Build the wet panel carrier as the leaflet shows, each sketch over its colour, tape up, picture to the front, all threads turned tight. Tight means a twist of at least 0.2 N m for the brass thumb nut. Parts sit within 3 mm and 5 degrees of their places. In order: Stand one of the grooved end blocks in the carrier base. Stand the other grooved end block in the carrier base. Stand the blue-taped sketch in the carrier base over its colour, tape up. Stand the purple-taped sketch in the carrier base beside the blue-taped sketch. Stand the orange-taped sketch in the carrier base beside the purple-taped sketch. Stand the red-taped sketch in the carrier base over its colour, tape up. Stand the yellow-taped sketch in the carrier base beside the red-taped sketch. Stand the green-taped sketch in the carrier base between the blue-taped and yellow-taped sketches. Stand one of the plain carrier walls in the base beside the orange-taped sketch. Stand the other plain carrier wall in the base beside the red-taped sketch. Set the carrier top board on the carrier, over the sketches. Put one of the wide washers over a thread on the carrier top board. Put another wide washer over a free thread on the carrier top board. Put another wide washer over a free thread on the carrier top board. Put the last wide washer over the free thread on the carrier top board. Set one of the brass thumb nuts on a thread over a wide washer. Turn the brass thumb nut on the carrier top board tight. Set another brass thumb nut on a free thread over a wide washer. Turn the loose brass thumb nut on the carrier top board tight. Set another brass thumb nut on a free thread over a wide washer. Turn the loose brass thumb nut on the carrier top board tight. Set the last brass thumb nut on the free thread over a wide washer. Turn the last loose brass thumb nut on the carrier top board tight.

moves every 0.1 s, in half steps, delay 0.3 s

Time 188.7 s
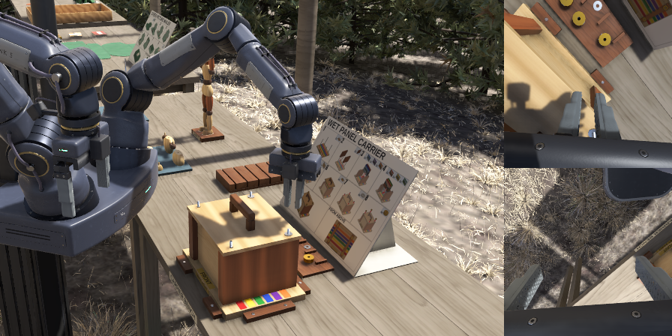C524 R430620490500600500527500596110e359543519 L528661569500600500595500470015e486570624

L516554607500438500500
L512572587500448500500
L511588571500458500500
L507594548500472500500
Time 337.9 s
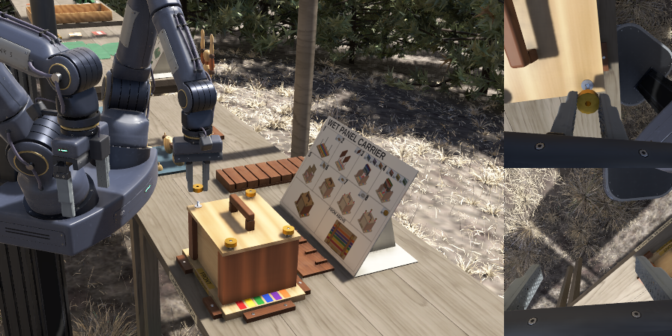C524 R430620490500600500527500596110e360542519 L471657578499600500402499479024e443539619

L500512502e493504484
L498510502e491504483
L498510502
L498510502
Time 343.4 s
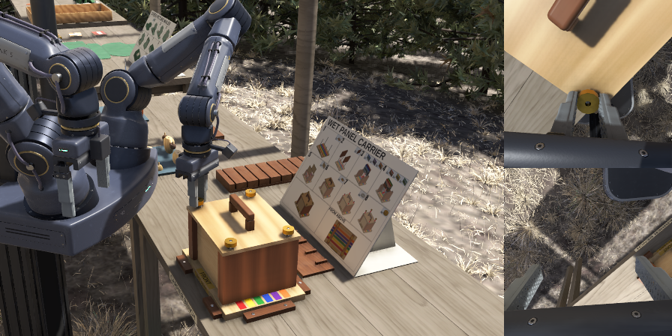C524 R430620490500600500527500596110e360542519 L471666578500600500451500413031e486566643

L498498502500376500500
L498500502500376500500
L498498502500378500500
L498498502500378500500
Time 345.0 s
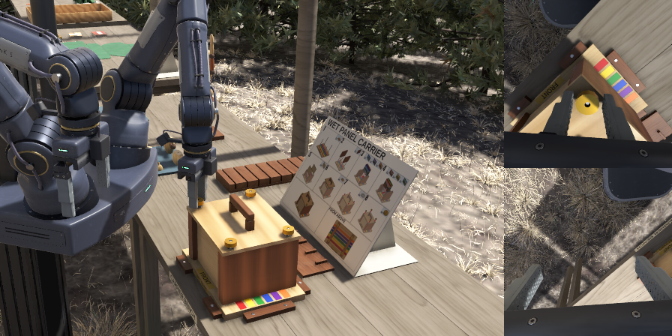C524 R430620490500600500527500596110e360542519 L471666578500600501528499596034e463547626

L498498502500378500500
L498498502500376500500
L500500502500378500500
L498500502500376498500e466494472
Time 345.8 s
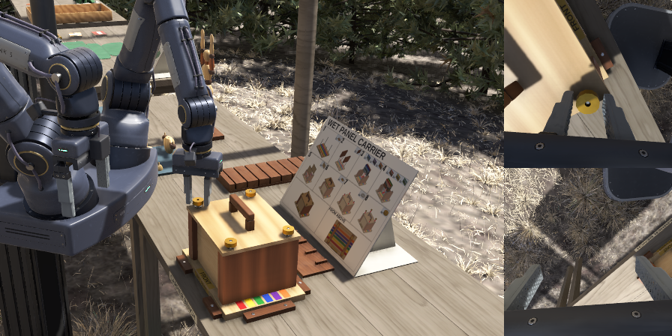C524 R430620490500600500527500596110e360542519 L471666577500600500400500509034e448542615

hold
hold
hold
hold
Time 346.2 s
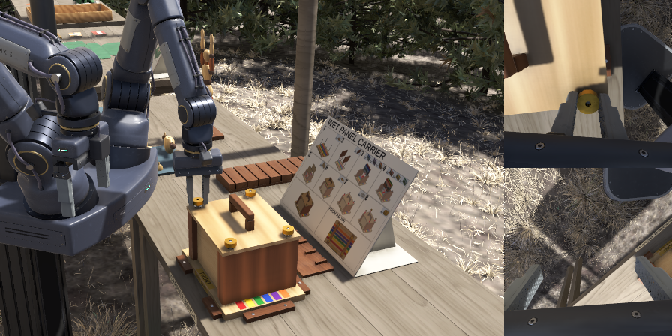C524 R430620490500600500527500596110e360542519 L471666577500600500402500478024e445542612

L498500504500548500500
L498500504500594500500
L498500504500614500500
L498500504500616500500
L498500504500616500500
L498500504500616500500
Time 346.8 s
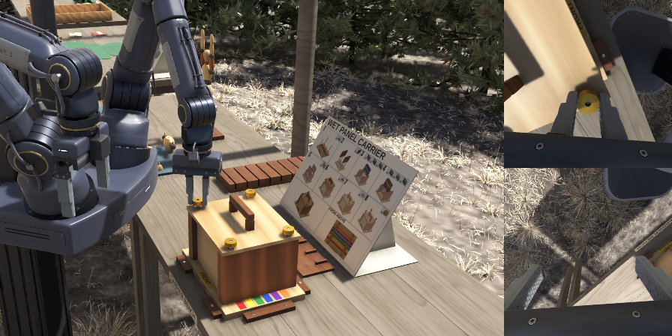C524 R430620490500600500527500596110e360542519 L471666577500600500401500510024e447542614

L498500504500616500500e540512531
L498500504500616500500
L498500504500618502500
L498500504500618500500
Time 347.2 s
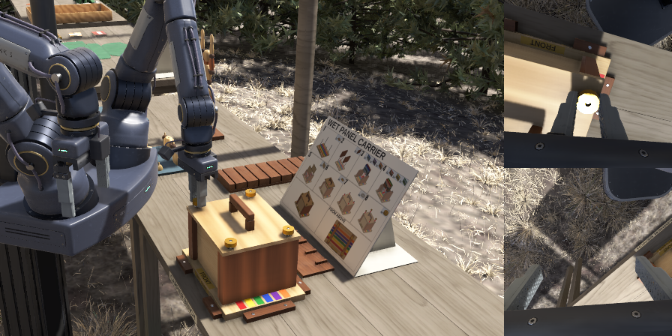C524 R430620490500600500527500596110e360542519 L471666577500600500450500587024e454543620

L498500504500618500500
L498500504500618500500
L498500504500616500500
L498500504500616500500
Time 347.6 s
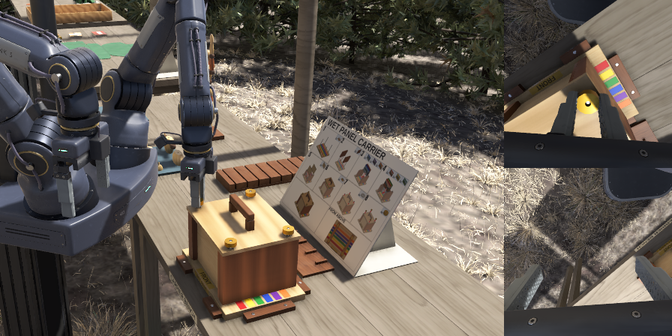C524 R430620490500600500527500596110e360542519 L471666577500600500533500594024e462546626

L498500504500618500500
L498500504502616500500
L498500504502614500500e536528522
L498500504500616500500
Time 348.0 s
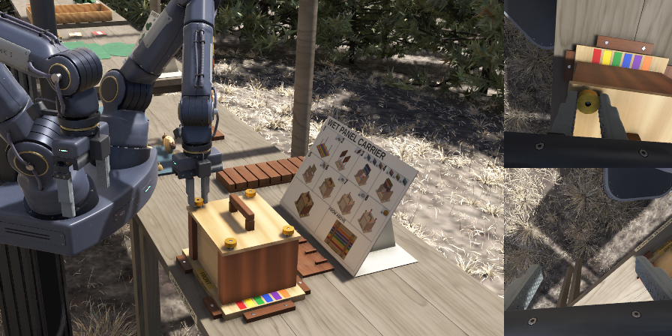C524 R430620490500600500527500596110e360542519 L471666577500600500593500538024e468550631

L498500504500618500500
L498500504500618500500
L498500504500616500500
L498502504500618500500
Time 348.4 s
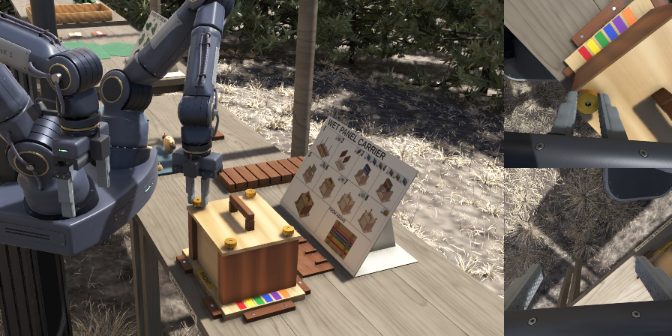C524 R430620490500600500527500596110e360542519 L471666577500600500590500456024e475555636

L498502504500618500500
L498502504500618500500
L498502504500616500500e527534514
L498502504500610500500
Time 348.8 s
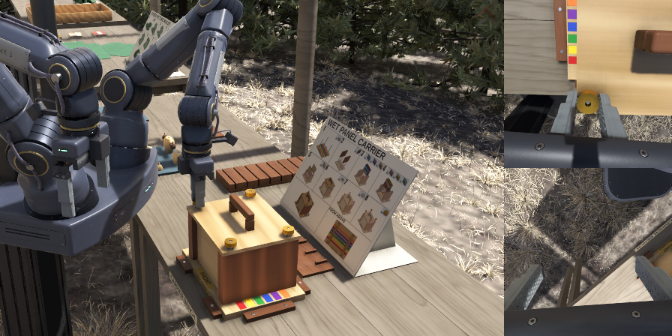C524 R430620490500600500527500596110e360542519 L471666577500600499527500404024e481560639

L498500504500568500500
L498500504500526500500
hold
hold
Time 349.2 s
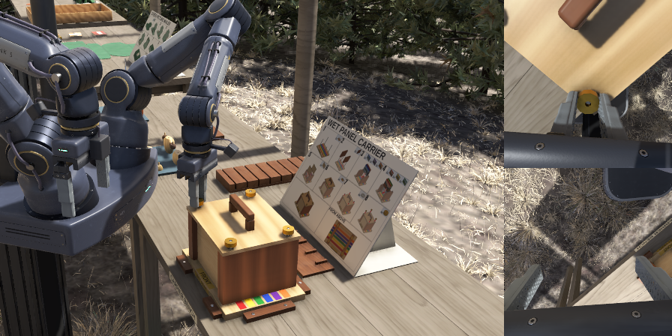C524 R430620490500600500527500596110e360542519 L471666577500600500450499413024e486566643

L498500502500490500510
L498500502500474500500
L498500504500434500500
L498500502500398500500e481476487
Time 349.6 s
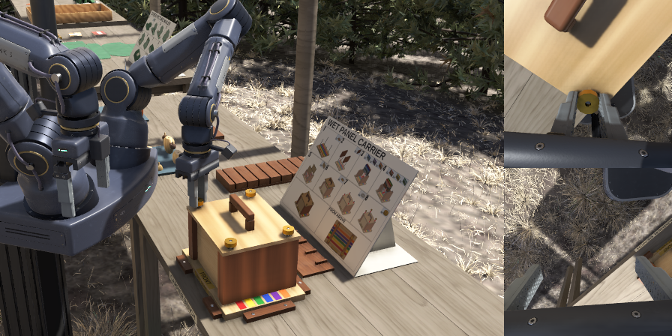C524 R430620490500600500527500596110e360542519 L471666577500600500446500416024e487567643

L498500500500382500500
L498500500500378500500
L498498502500376500500
L498498502500378500500
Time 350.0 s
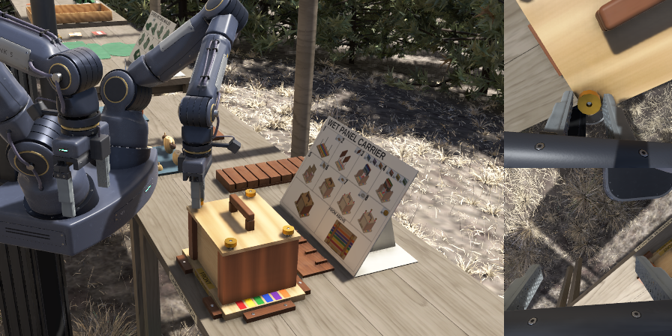C524 R430620490500600500527500596110e360542519 L471666578500600500496500400034e484564641

L498498502500376500500e475476482
L498498502500378500500
L498498502502376500500
L498500502500378500500
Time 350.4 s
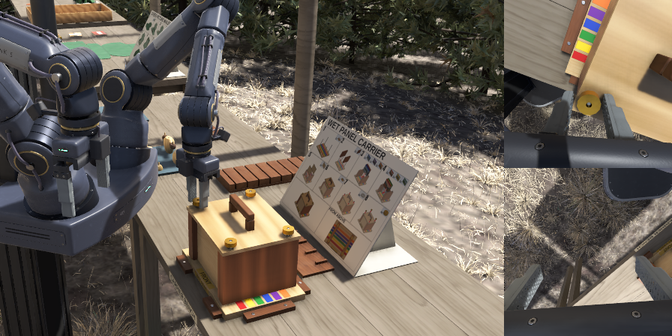C524 R430620490500600500527500596110e360542519 L471666578500600500575500434034e478557637

L500498500500374500500
L498498502500378500500
L498498502500378500500
L498500502500376500500
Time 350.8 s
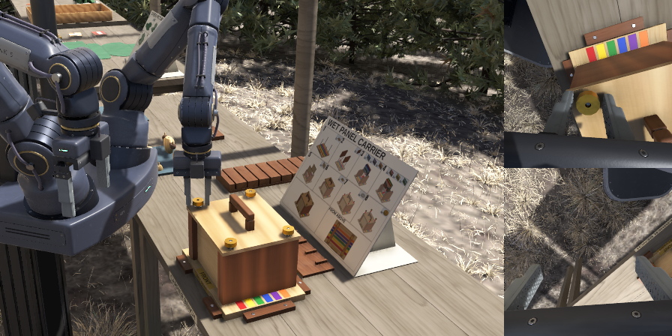C524 R430620490500600500527500596110e360542519 L471667578500600500599500517034e472552633

L498498502500378500500e470486478
L498498502500376500500
L498500502500378500500
L498500502500376500500
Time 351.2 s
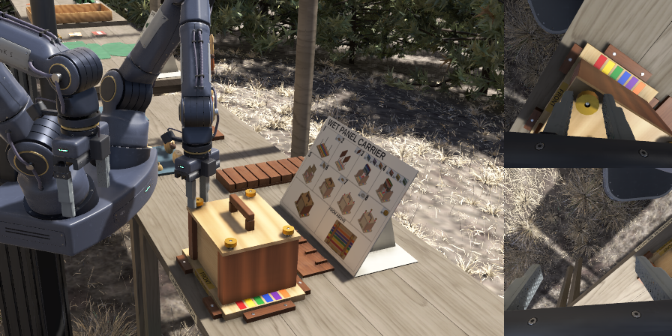C524 R430620490500600500527500596110e360542519 L471666578500600500549500587034e465548628

L498498502500378500500
L498498502500378500500
L498500502500378500500e466492472
L498500502500378500500
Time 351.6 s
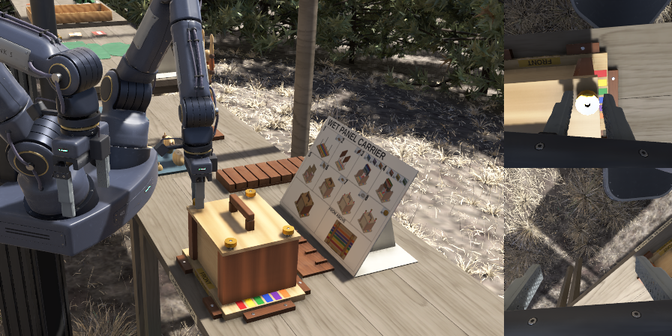C524 R430620490500600500527500596110e360542519 L471666578500600500463500593034e458545622

L498498502500378500500
L498498502500384500466
L498498502500418498500
L500500502500458498500
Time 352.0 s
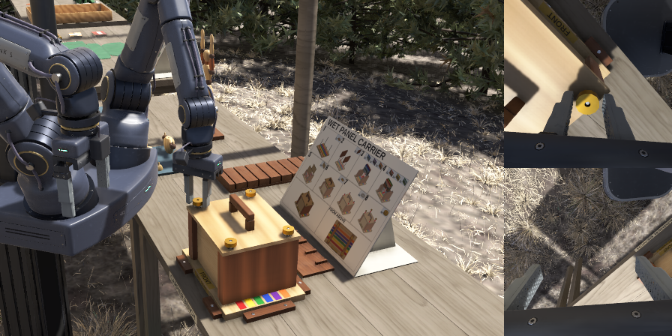C524 R430620490500600500527500596110e360542519 L471666578499600500404499530034e451543617

L500500504500484500500
hold
hold
hold
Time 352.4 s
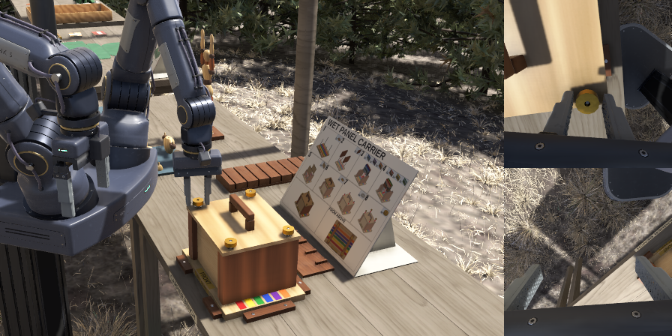C524 R430620490500600500527500596110e360542519 L471666577500600500402500479029e444542612

hold
L498498502500548500500e521502515
L498498502500594500500
L498500502500614500500
L498500502500618500500
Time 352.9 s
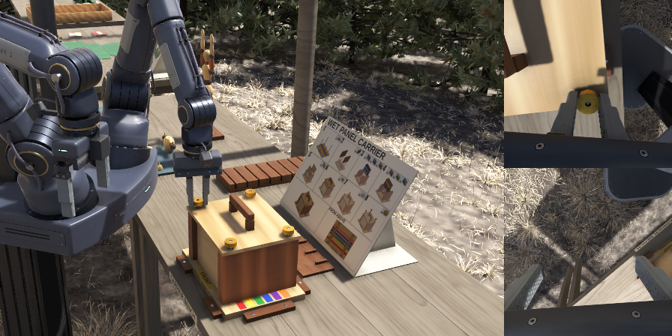C524 R430620490500600500527500596110e360542519 L471666578500600500402500478024e444542612

L498500502500618500500
L498500502500618500500
L498500502500616500500e540512531
L498500502500616500500
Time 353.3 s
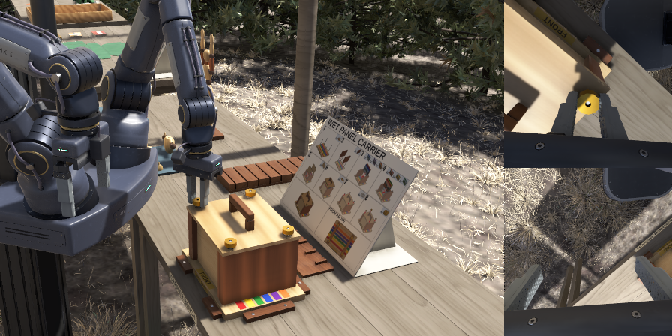C524 R430620490500600500527500596110e360542519 L471666577500600500413500550024e451543617

L498500504500616500500
L498500504500620500500
L498500504500618500500
L498500504500616500500
